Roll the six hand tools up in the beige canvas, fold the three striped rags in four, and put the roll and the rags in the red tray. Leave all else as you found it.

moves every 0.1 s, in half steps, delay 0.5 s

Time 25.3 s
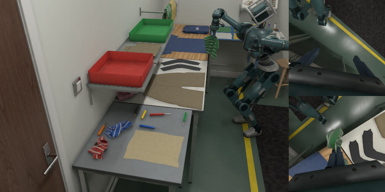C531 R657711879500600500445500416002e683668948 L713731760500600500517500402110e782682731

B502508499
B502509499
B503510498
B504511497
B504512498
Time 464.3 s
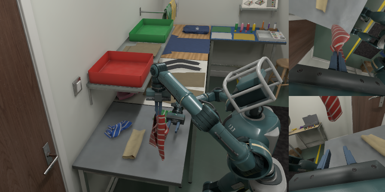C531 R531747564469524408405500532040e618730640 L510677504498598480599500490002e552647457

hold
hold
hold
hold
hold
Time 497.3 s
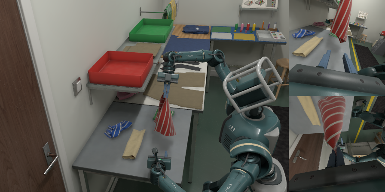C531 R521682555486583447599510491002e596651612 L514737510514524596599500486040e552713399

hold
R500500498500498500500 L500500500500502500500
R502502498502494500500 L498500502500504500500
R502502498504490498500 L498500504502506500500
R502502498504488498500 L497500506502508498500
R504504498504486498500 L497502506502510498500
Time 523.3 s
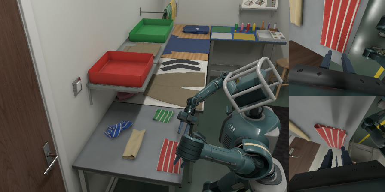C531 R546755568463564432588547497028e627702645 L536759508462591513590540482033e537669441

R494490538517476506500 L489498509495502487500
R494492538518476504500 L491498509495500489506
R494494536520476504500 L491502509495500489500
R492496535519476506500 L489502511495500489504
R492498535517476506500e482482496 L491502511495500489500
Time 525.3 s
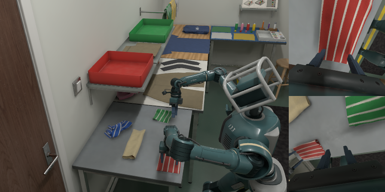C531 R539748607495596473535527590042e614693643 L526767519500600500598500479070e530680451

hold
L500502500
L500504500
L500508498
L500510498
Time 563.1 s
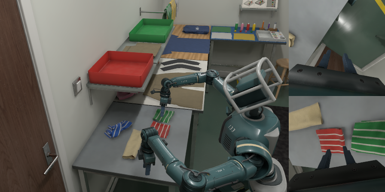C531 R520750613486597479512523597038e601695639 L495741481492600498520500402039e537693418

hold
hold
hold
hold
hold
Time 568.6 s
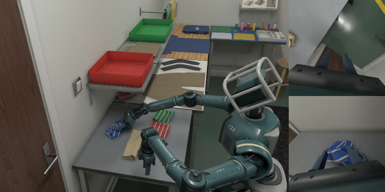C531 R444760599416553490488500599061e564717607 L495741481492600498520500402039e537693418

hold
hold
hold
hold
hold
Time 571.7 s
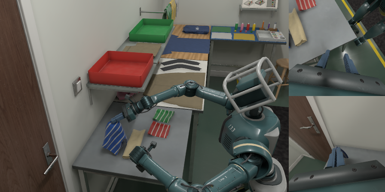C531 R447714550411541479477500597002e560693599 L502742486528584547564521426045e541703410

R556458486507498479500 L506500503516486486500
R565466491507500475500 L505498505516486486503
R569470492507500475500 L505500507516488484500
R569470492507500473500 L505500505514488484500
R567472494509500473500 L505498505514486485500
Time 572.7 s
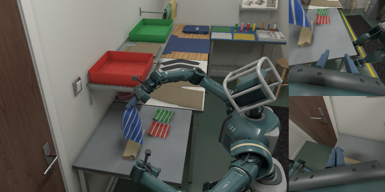C531 R472687541431569479472500596002e567671596 L505742489533557575585516450048e547710403

R580500503510500469500 L504498504516486486500
R578502503510500469500 L504498502514486485500
R574502503507500471500 L504498502514488485500
R568500502507500473500e513484495 L504498502512490487503
R550500502507500479500 L502500502509492491500
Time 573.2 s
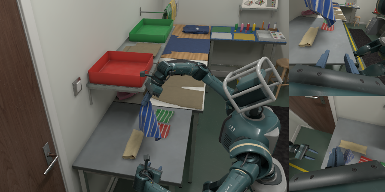C531 R493682540451586486472500596002e571663594 L506741490529541586593510464048e551714400

R534500502506500487500 L500500500507494495500
R516500502 L500500500
R504500500500500498500
hold
R500500500
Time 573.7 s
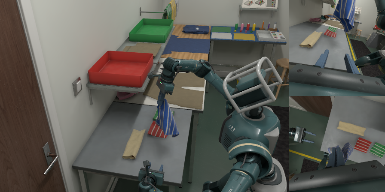C531 R513682540475597493471500596002e574659594 L507741491524527593597501475051e555716397

hold
hold
hold
hold
hold
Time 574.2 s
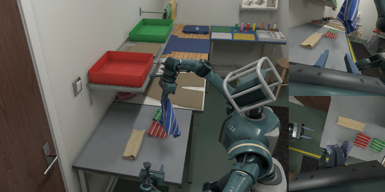C531 R516682540480598494471500596002e575658593 L507741491522524594597500477051e556717396

hold
hold
hold
hold
hold
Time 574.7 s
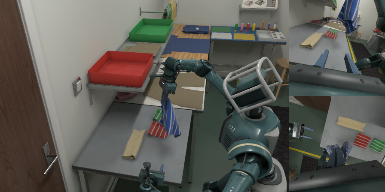C531 R516682540480598494471500596002e575658593 L507741491522525594597500477051e556717396

hold
hold
hold
hold
hold
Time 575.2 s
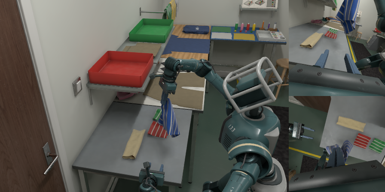C531 R516682540480598494471500596002e575658593 L507741491522525594597500477051e556717396

hold
hold
hold
hold
hold
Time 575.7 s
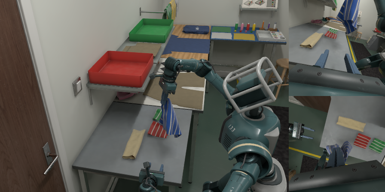C531 R516682540480598494471500596002e575658594 L507741491522525594597500477051e556717396

hold
hold
hold
hold
hold
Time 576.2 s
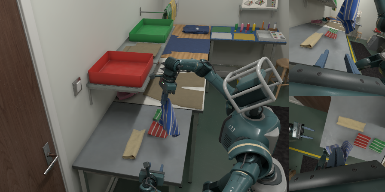C531 R516682540480598494471500596002e575658593 L507741491522525594597500477051e556717396

hold
hold
hold
hold
hold
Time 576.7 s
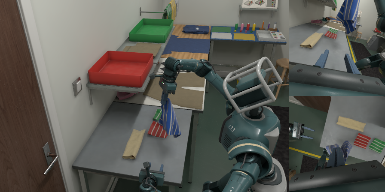C531 R516682540480598494471500596002e575658593 L507741491522525594597500477051e556717396

hold
hold
hold
hold
hold
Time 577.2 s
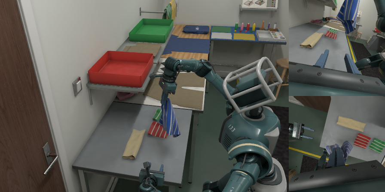C531 R516682540480598494471500596002e575658593 L507741491522525594597500477051e556717396

hold
hold
R500500498500502500500
R500500496500504500500 L504500502504500498500
R499498494500508500500 L507502505508502497500e500500500
R499496492500514500500 L511502505513502495500
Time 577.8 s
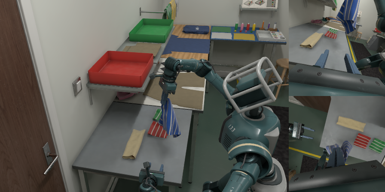C531 R516682540480598494471500596002e575658593 L507741491522525594597500477051e556717396

R499496488500518500500 L515500506517502496500
R500496486500520500500 L519500506521502494500
R500496484500524500500 L519500508523502495500
R500496484500526500500 L519502510523502495500
R500496484500524500500 L519502508521502492500
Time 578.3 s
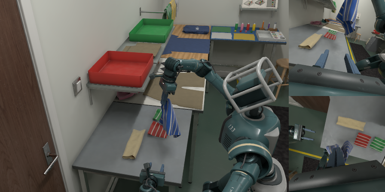C531 R516682539480598495476500597002e575658593 L508741492523520595597500476051e556717396

R500494484500524500500 L519500508521502492500
R500494484500524500500 L521500508523502495500
R500496484500524500500 L521502507523502495500
R500496486500524500500 L519502506521504494500
R500494486500524500500 L519500506521504494500
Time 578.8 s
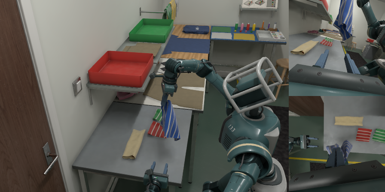C531 R516681535479598500497500600002e575655587 L513741494525500597597499475051e557721396

R500494484500524500500 L519502508523502495500
R500496484500524500500 L519502506523502493500
R500496484500526500500 L519502506521502492500
R500496484500526500500 L519502506521502494500
R500496484500524500500 L519502506521502494500
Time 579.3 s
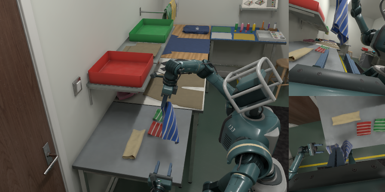C531 R516679531480598504520500598002e575653581 L519741496527478594596499472051e557728398

R500496486500522500500 L516502504519502494500e496518514
R499494488500520502500 L516502504519502496500
R499496490500514502500 L512502503514502498500
R501498494500510500500 L510500503508502497500
R500500498 L504498500504502498500
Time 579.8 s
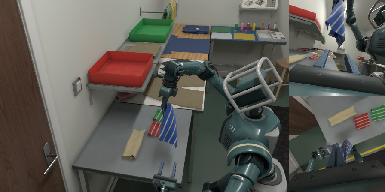C531 R516678526481598509543500590002e574652573 L524742498527458586595499470051e558735401

L502500500
hold
hold
hold
hold
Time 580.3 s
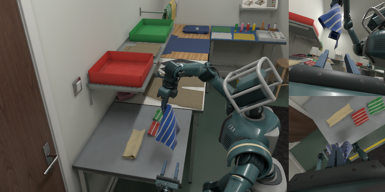C531 R516677524482598511555500583002e574652567 L527742498527446580595500468051e558739404

hold
hold
hold
hold
hold
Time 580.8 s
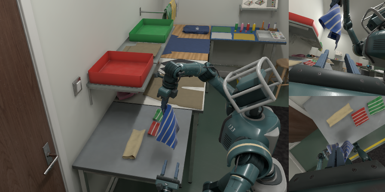C531 R516677524482598511555500583002e574652567 L527742498527446579595500468051e558740404

hold
hold
hold
hold
hold
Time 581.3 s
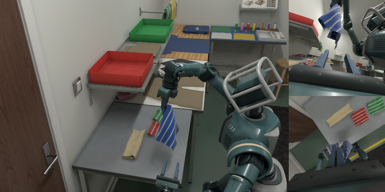C531 R516677524482598511555500583002e574652567 L527742498527446579595500468051e558740404

hold
hold
hold
hold
hold
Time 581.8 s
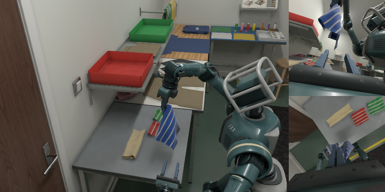C531 R516677524482598511555500583002e574652567 L527742498527446579595500468051e558740404

hold
hold
hold
hold
hold
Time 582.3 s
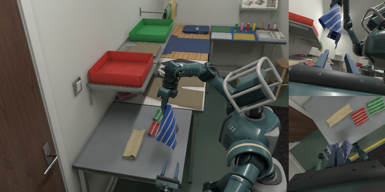C531 R516677524482598511555500583002e574652567 L527742498527446579595500468051e558740404

hold
hold
L502498504500500500497
L501494508
L502490514
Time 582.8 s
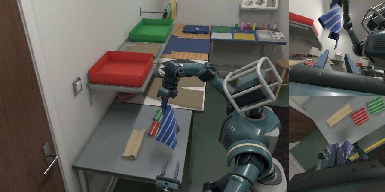C531 R516677524482598511555500583002e574652567 L527742498527446579595500468051e558740404

L504488519500500500497
L506488521
L506486521
L505486523
L505486523500498500496
L505486523
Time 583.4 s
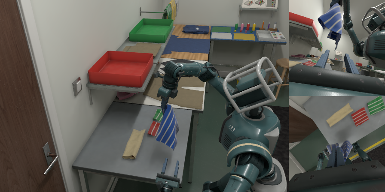C531 R516677524482598511555500583002e574652567 L528740501527446579595500468045e557740404

L504486521
L506486521
L505486523500500500496
L505486523
L506486521
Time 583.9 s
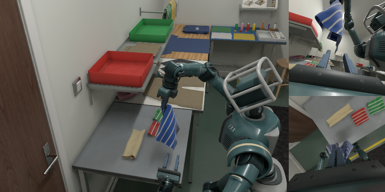C531 R516677524482598511555500583002e574652567 L529737507526446580595500469041e556741406

L504486521e491496507
L504488519500500500497e489496509
R500500500 L504492515
L503496508
L500498504
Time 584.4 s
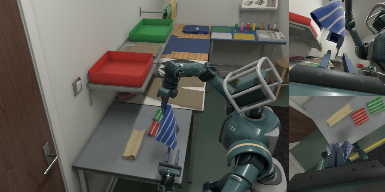C531 R516677524482598511555500583002e574652567 L531733513526446580595500468037e555741408

hold
L500500500
hold
hold
hold
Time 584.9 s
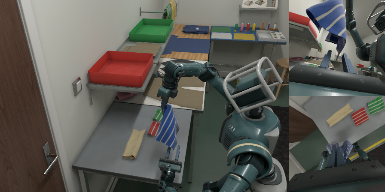C531 R516677524482598511555500583002e574652567 L532730517526446580595500468034e553741409

L500500500500500500466
hold
hold
hold
hold
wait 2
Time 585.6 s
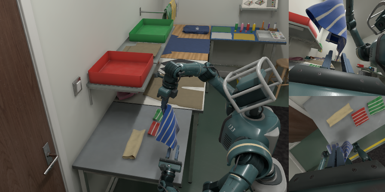C531 R516677524482598511555500583002e574652567 L532730517526446580595500469023e553741409

hold
hold
hold
hold
hold
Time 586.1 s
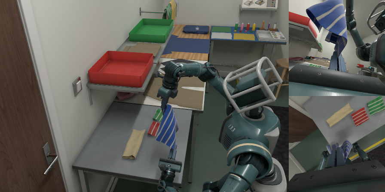C531 R516677524482598511555500583002e574652567 L532730517526446580595500469002e553741409

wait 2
R502502504 L498498498494500501500
R503504510 L496494496488498503500
R504504517500498500500 L495488493479498506500
R506506521500496500500 L495484493473500509500
R505508525500496500500 L493482491469498510500
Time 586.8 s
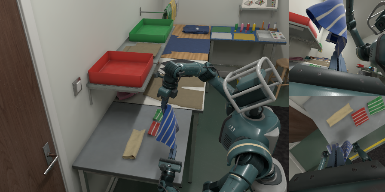C531 R516677524482598511555500583002e574652567 L532730517526446580595500469002e553741409

R507510529500496498500 L491480489467498510500
R507510529500496498500 L491480487465498510500
R507510529 L491482487465498510500
R507508529500496500500 L491482487464498512500
R507508529500496500500 L491482487462498512500
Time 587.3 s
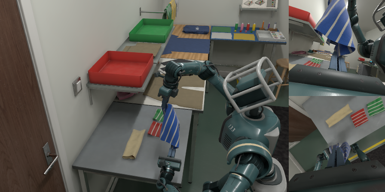C531 R517678528482598511554500584002e575651572 L531728515528462588595500469002e553734405

R507510527500496500500 L492480485463498510500
R507510527500496500500 L492480485465498510500
R507510527500494500500 L489480487465498510500
R505512525500490498500e504500519 L489478491465498508500e494452503
R505516523500486496500e507506529 L489476493463496508500
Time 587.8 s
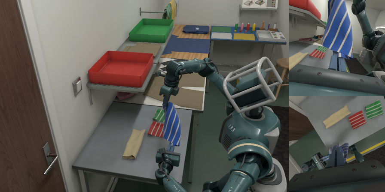C531 R519681536482598510550500587002e576652582 L528722512528497596596500472002e555719397

R506518521498484498500 L488476497463494508500
R506518521498482498500 L488476499463494506500
R504518521500482496500 L488476497463496506500
R504518521500480496500 L487474494463496508500
R506518519498480498500 L486474496465494508500
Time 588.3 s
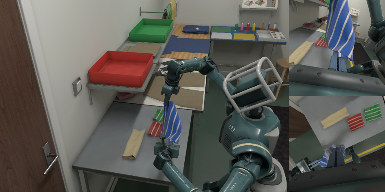C531 R520684543482598509544499590002e578653590 L526717508525532591597500474002e555706396

R506518519498482498500 L488472497465494508500
R504518521498482498500 L489472495463494508500
R504518521498482496500 L489474495463496506500
R504518519500480496510 L489474495465496506500
R504520517500478498504 L488472497465494506500e492442549
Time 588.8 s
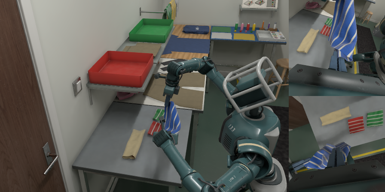C531 R522689549484598506528499596002e579656598 L522710507517564575598499479002e550693401

R504522517498478502500 L490472499463494506500
R504524515500476504500 L492472503463494506500
R503524510499472506515 L491474507463492504500
R503526508499470506500 L491474507463492504500
R503526510499468506523 L493474509463492504500
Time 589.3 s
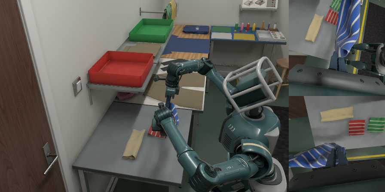C531 R523695554485599502510500600012e580660605 L519703506509586550599499484002e545679412

R503526510497470508500 L495474509463490504500
R501528508497470508509 L493474507466490502500
R501528510495472509500 L495476507472486501500e509468565
R501524508493476511500 L497484506478480499500e514470552
R501514506495484507500 L500490502488486501500e511480529
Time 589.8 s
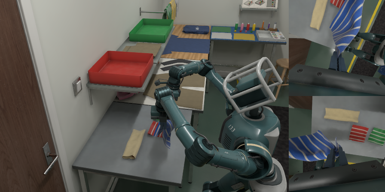C531 R524701557481598497484500599018e581666613 L516695507503599517600499491002e543664430

Le505494509
L498500498500498500500
hold
hold
R501512506495490507500 L500498502496486498500e511486513
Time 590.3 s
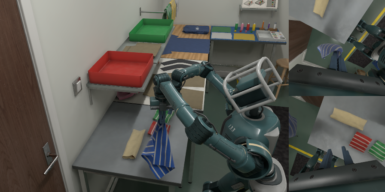C531 R524709560475596487459501591031e585674622 L515689509501599490600499505002e545655448

R501524512488480515503 L500496504493470495500
R500528516486478516500 L503494506492464497500e509488527
R500526514486478516500 L502496504492464497500
R503524512486476516500 L500494502493462495500
R503524512486476516503e540538535 L502496504491462495500
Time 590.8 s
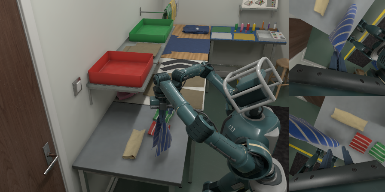C531 R524709560474596486457501590031e585675623 L515689509502599489600499507002e546654449

R500526514486476516500e537536528 L502496504490464497500
R502526514486476516500 L502494504492464497500
R503526512486476516500 L501494506493464495500e507494527
R503524512486476516503 L501496506491464495500e516488534
R503522512484478516500 L502494504492464497500e522484535
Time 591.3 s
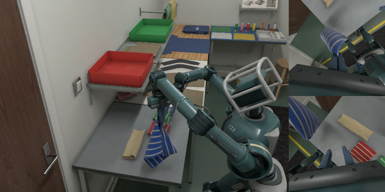C531 R525716564464588467438504578037e594686633 L515688510511598484591497541002e548651456

R501522510484478514500 L502494504494464497500e524484533
R500520502485480510500 L504496502495464493500e523486531
R498516496485482508500 L504498502497464492500e517490524
R497512492485482506500 L504500502499464492500e512494516
R497512490483484504500 L506500501499464492500e509496509
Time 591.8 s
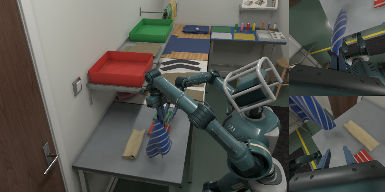C531 R525723568461576448421502562040e604696640 L515686511521596481571498570002e550650464

R497512488483484504500 L506500501499464492500
R497512490483484506500 L504500502501462492500
R497512490483482504500 L502500502501462492500e485506476
R497512490483482504500 L504500502501464490500e480510467
R497514490483484504500 L504500500501464490500e480512463
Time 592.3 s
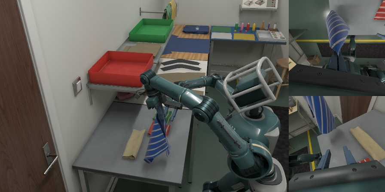C531 R525728567466563431411503546040e608704642 L516686512533594487543497590002e555647471

R497512490483484504500 L504500500499462492500e482512462
R497512490483484504500 L502500502499462492500e482512462
R499512492483484504500 L502500504501464490500e482512462
R499512492485484506500 L502500502501464490500e485512460
R499512492485484506500 L502500502499462492500e487514458
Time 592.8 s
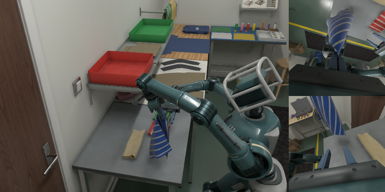C531 R524731564476550417405505530040e606710641 L518686513543590501509495599002e553648467

R499512490483482504500 L502498502499462492500e489516458
R499512492483482504500 L500498502501464492500
R497510492485486504500 L500500502501466492500
R499510494488488503500 L502498502499470492500e501502472
R498508496490490503500 L502498502499476494500
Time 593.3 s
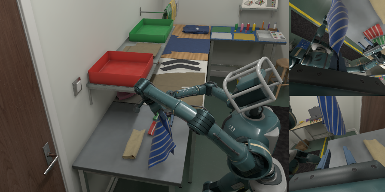C531 R524735562487535407401503515040e601717639 L518686513547587516474496596002e548651456

R498506496492492501500 L498500502500484496500e496508479
L500500502500492498500
hold
hold
hold
